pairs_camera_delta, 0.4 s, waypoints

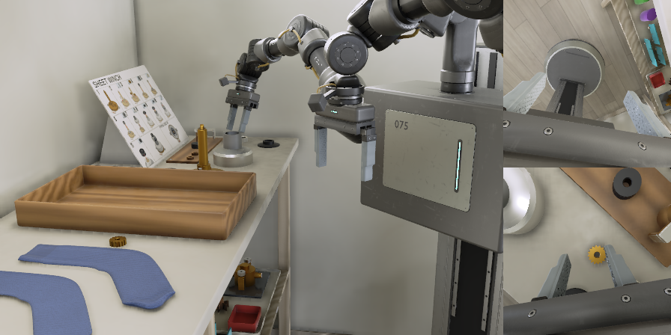R -51 -132 1920, -23 97 2, -69 -18 70, 49. L 170 -1 1087, 2 96 27, -57 -21 79, 110. Base. Camera 468, -2 -96 -27

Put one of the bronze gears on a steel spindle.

R: position x=+4 y=+18 z=+25 rotation rx=+0.7 ry=+1.3 rz=-0.1 | L: position x=+0 y=+0 z=+0 | base forward=+0 left=+0 turn_left=+0.0
